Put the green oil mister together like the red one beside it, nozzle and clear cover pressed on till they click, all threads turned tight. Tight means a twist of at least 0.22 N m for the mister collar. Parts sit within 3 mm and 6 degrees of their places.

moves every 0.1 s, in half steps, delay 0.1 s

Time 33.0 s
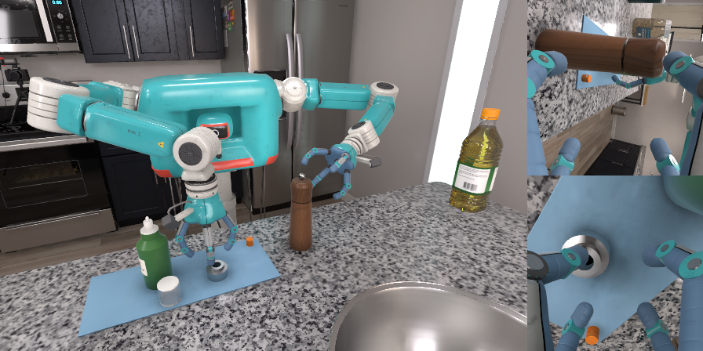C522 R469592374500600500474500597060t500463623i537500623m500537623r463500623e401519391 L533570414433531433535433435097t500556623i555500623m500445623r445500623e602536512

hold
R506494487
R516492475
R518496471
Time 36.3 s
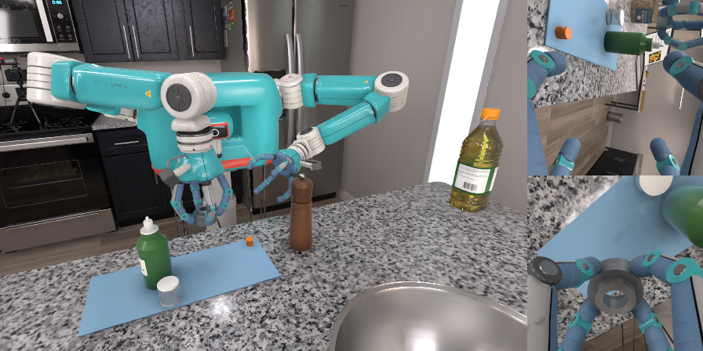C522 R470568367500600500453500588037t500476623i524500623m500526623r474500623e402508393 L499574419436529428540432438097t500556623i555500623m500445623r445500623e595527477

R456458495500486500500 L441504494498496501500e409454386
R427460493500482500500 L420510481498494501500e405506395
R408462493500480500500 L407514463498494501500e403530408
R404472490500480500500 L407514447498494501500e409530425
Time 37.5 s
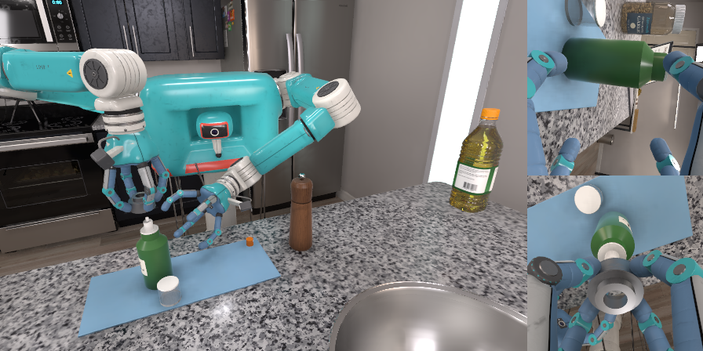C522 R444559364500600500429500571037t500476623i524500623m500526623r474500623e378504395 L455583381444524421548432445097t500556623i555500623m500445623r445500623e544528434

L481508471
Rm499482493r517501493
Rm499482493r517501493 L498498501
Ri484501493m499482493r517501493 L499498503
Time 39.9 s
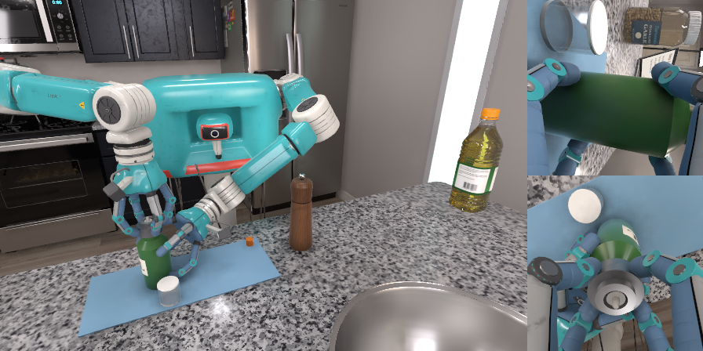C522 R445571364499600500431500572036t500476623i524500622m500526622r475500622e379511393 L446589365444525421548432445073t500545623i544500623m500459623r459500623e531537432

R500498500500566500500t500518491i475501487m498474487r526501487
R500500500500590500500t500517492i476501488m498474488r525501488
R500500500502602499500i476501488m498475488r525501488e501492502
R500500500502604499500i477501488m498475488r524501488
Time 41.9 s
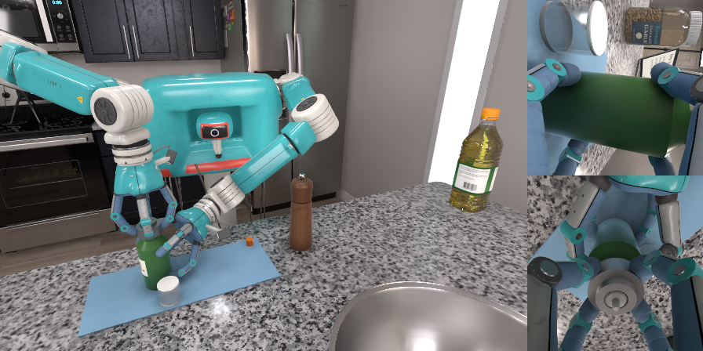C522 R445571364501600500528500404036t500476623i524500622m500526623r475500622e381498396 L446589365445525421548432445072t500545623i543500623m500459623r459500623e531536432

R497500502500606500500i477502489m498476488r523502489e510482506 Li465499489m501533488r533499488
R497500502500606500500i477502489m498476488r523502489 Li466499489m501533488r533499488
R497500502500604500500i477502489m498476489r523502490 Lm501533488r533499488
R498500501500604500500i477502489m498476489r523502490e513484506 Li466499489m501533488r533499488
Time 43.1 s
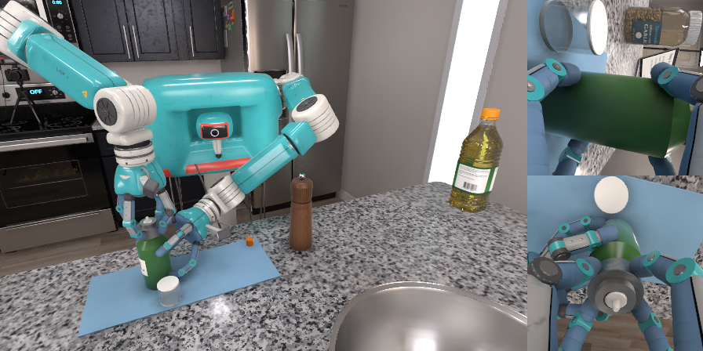C522 R445572364499600499402499521036t500476623i524500622m500526622r475500622e389488400 L446589365444525421548431445072t500545623i544500623m500459623r459500623e531536432

Ri477502489m497476488r523502489 Li466499489m502533488r533499488
Ri477502489m497476488r523502489 Li466499489m502533488r533499488
Rt500513495i482501493m498481493r518501493 Li466499489m502533488r533499488
R499500503501498502500t500504498i494501498m499493498r506501498 Li466499489m502533488r533499488
R499500503501494502500t500499500i501500500m500501500r499500500 Li466499489m502533488r533499488
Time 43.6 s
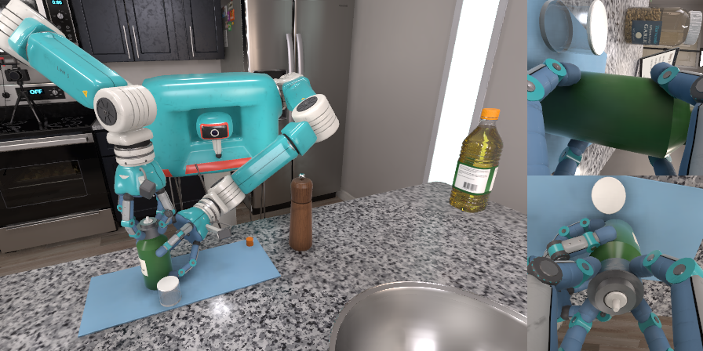C522 R445572364499600499404500527037t500476623i525500623m500526623r474500623e389487400 L446589365444525421548432445072t500545623i544500623m500459623r459500623e531536432

R499500503500480500500t500498500i502500500m500502500r498500500 Li466499489m502533488r533499488
R499500503500460500500t500497500i503500500m500503500r497500500 Li466499489m502533488r533499488
R498498501500430500500t500496500i504500500m500504500r497500500 Li466499489m502533488r533499488
R498494501500406500500t500495500i505500500m500504500r496500500e487514494 Li466499489m502533488r533499488
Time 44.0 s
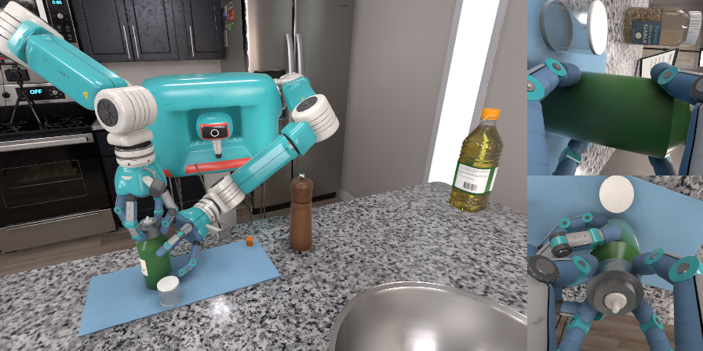C522 R445572364499600500400499505043t500472623i528500623m500529623r471500623e389489400 L446589365445525421548432445072t500545623i544500623m500459623r459500623e531536432

R498494501500394500500m500502500 Li466499489m502533488r533499488
R498492501500392500500m500501500 Li466499490m502533489r533499489
R498494501500390500500e486520492 Li466499489m502533488r533499488
R500494500500390500500 Li466499489m502533488r533499488
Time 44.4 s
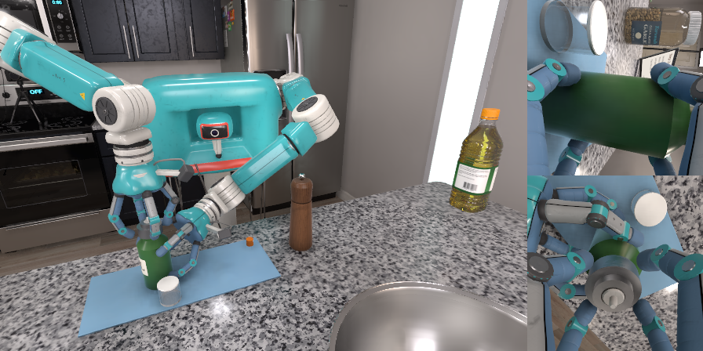C522 R444571364499600500419499441050t500468623i532500623m500531623r468500623e385493398 L446589365444525421548432445072t500545623i544500623m500459623r459500623e531536432

R498494501500392500500e490516494 Li466499489m502533488r533499488
R498496501500392500500 Li466499489m503533488r533499488
R499496503500390500500 Li466499489m503533488r533499488
R501498502500390500500e493516495 Li466499489m503533488r533499488
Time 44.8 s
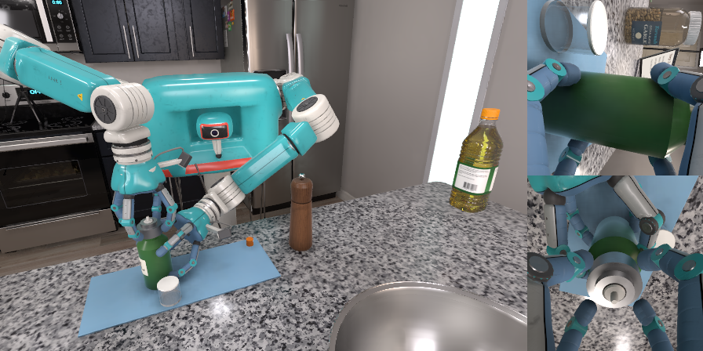C522 R444571364500600500487500401050t500468623i532500623m500532623r468500623e383496397 L446589365445525421548432445072t500545623i544500623m500459623r459500623e531536432

R501498502500392500500 Li466499489m503533488r533499488
R501498502498392501500 Li466499489m503533488r533499488
R498498501498392501500e495512496 Li466499489m503533488r533499488
R498498501500390500500 Li466499489m503533488r533499488
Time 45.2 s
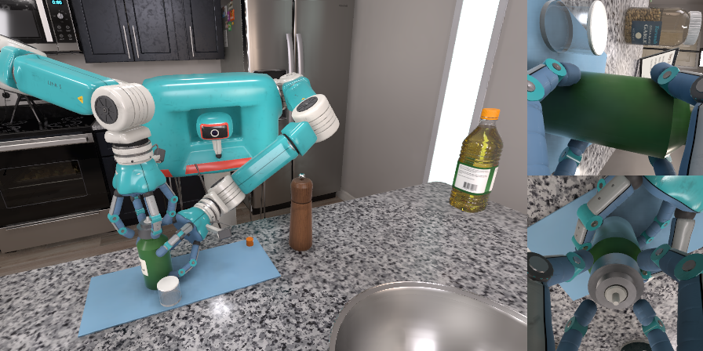C522 R445571364500600500571500429050t500468623i532500623m500532623r468500623e381500395 L446589365445525421548432445072t500545623i544500623m500459623r459500623e531536432

R499496503500390500500 Li466499489m503533488r533499488
R499498503500392500500e496512498 Li466499489m503533488r533499488
R500496500498392501500 Li466499489m503533488r533499488
R500496500498390501500 Li466499489m503533488r533499488
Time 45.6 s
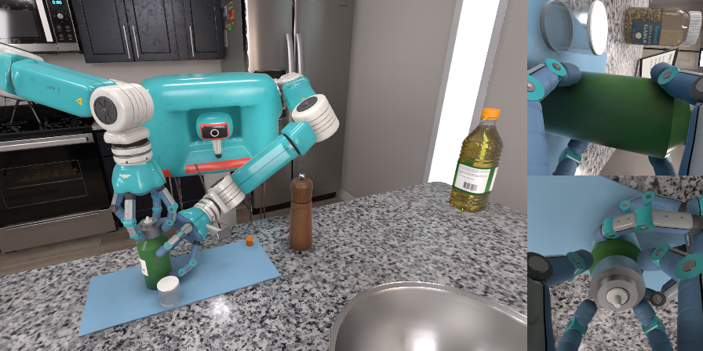C522 R444571364500600500600500502050t500468623i532500623m500532623r468500623e380503395 L446589365445525421548432445072t500545623i544500623m500459623r459500623e531536432

R499498503500390500500e496512498 Li466498489m503533488r533499488
R499498503500392500500 Li466498489m503533488r533498488
R499496503498392501500 Li466498489m503533488r533498488
R498498501498390501500e498512497 Li466498489m503533488r533498488
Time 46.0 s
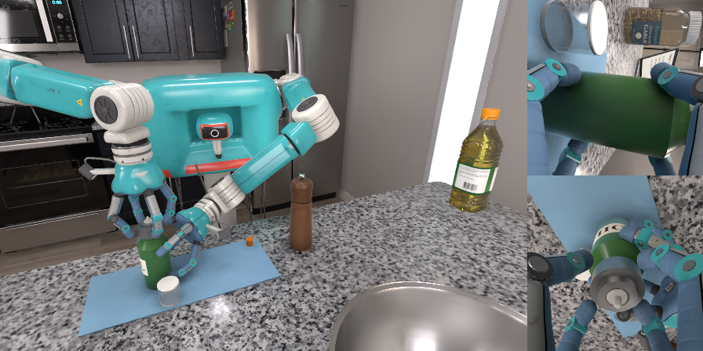C522 R444571364500600500567500574050t500468623i532500623m500532623r468500623e379506394 L446589365445525421548432445072t500545623i544500623m500459623r459500623e531536432

R498498501500390500500 Li466498489m503533488r533498488
R501496502500392500500 Li466498489m503533488r533498488
R501498502500392500500e499508498 Li466498489m503533488r533498488
R499498503498390501500 Li466498489m503533488r533498488
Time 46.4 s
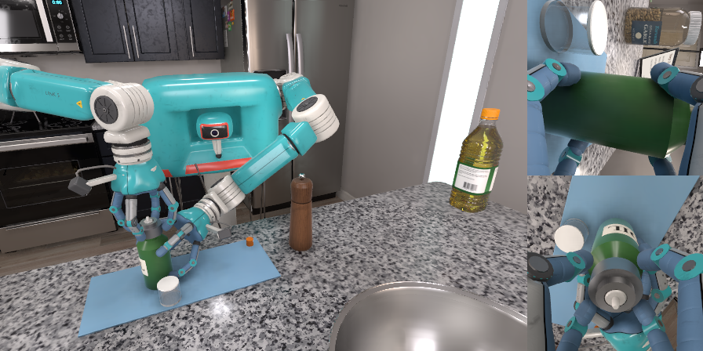C522 R445571364500600500492500600050t500468623i532500623m500532623r468500623e379509393 L446589365445525421548432445072t500545623i544500623m500459623r459500623e531536432

R499496503498390501500 Li466498489m503533488r533498488
R498498501500396500500t500504500i496500500m500496500r504500500e497508499 Li466498489m503533488r533498488
R500498500500414500500t500505500 Li466498489m503533488r533498488
R500496500500438500500t500505500i496500500m500495500r504500500 Li466498489m504533488r533498488
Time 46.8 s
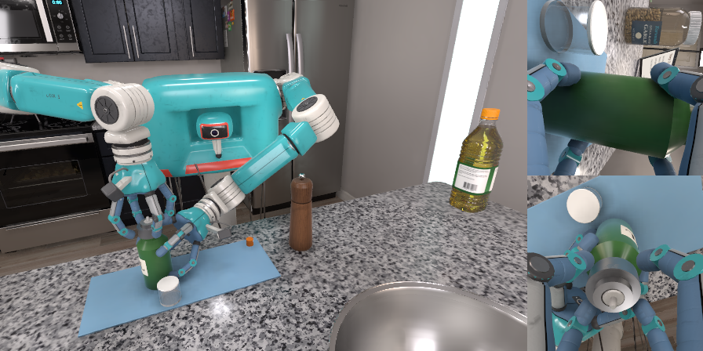C522 R444571364500600500424500565047t500470623i530500623m500530623r469500623e378510393 L446589365445525421548432445072t500545623i544500623m500459623r459500623e531536432

R499496503500468500500t500505500i496500500m500495500r499500500 Li466498489m504533488r533498488
Rt500505500i496500500m500495500r499500500 Li466498489m504533488r533498488
R499498503500502500500t500499500i496500500m500501500 Li466498490m504533489r533498489
R498498501500508500500t500499499i496500500 Li466498489m504533488r533498488
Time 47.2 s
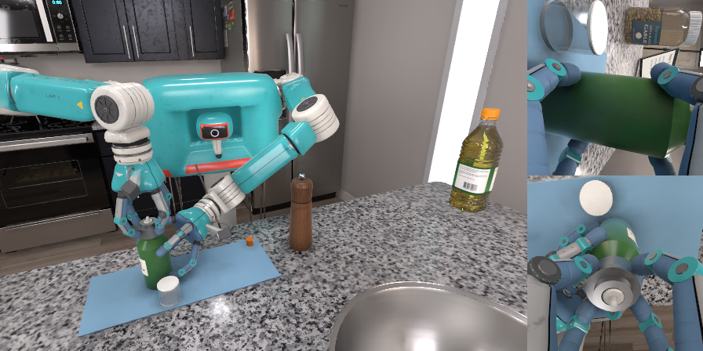C522 R445571364500600500412500548040t500474624i526500623m500527624r470500623e378511393 L446589365445525421548432445072t500545623i544500623m500459623r459500623e531536432

R498498501500518500500i496500500 Li466498489m504533488r533498488
R498500501500534500500t500506498i495500498m500493498r505500498 Li466498489m504533488r533498488
R499500503500564500500t500512496i487500494m500483494r515500495e501492502 Li466498490m504533489r533498489
R499498503500592500500t500517493i479500489m500476489r524500490 Li466498490m504533489r533498489
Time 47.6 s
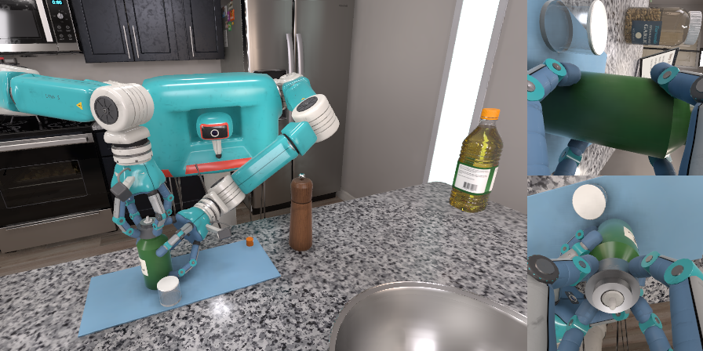C522 R444571364500600500424500565039t500474622i523500623m500526623r470500623e378511393 L446589365444525421548431445072t500545623i544500623m500459623r459500623e531536432

R501496502499604498500t500517493i478500489m500475489r524500490 Li466498490m504533489r533498489
R501496502499608498500m500476489e501490502 Li466498490m504533489r532498489
R501496502500608500500 Li466498490m504533489r532498489
R501496502500608500500e504486502 Li466498490m504533489r532498489
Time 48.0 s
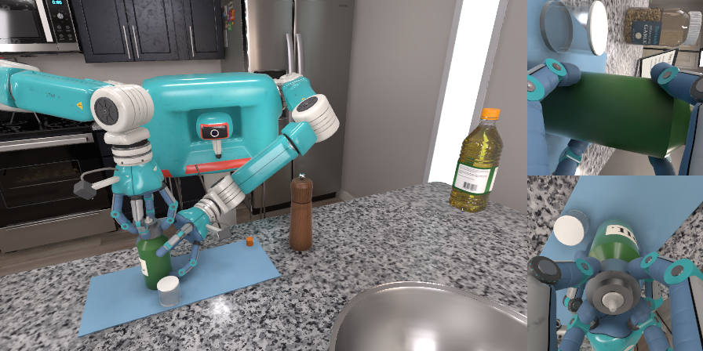C522 R444571364500600500491500600036t500476622i522500622m500526622r472500622e378509393 L446589365445525421548432445072t500545623i544500623m500459623r459500623e531536432

R500496500499608498500 Li466498490m504533489r532498489
R502496499499608498500 Li466498490m504533489r532498489
R500496500502608499500e504490502 Li466498490m504533489r532498489
R502496499502608499500 Li466498490m504533489r532498489
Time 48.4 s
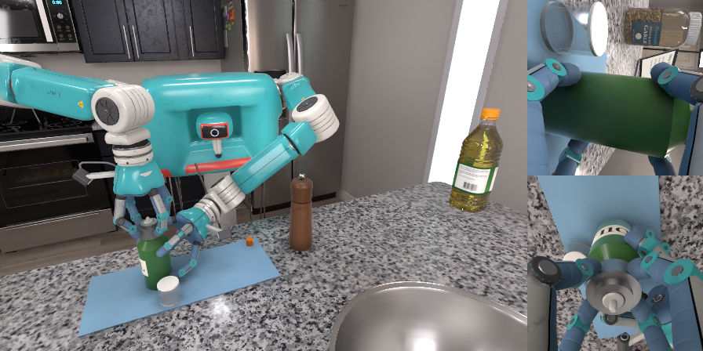C522 R444572364500600500557500582036t500476622i522500622m500526623r472500622e379507394 L447589365445525421548432445072t500545623i544500623m500459623r459500623e531536432

R502496499499610498500e505482504 Li466498490m504533489r532498489
R499496498497610499500 Li466498490m504533489r532498489
R499496498500608500500 Li466498490m504533489r532498489
R499496498500608500500 Li466498490m504533489r532498489
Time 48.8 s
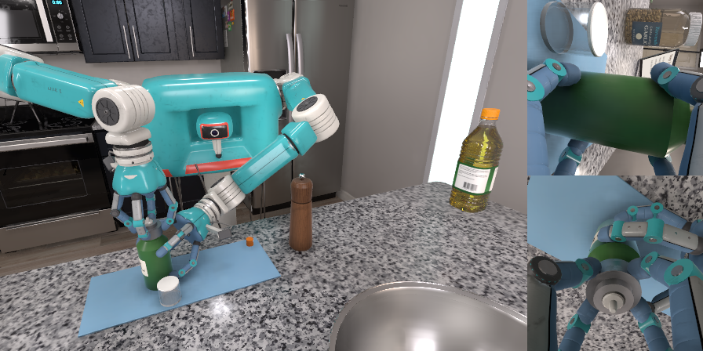C522 R445572365500600500600500506036t500476622i522500622m500526623r472500622e380504395 L446589365445525421548432445072t500545623i544500623m500459623r459500623e531536432

R499496498500608500500e505484504 Li466498490m504533489r532498489
R498496497500608500500 Li466498490m504533489r532498489
R496496498500610500500 Li466498490m504533488r532498489
R496496498498610501500e506482506 Li466498490m504533489r532498489
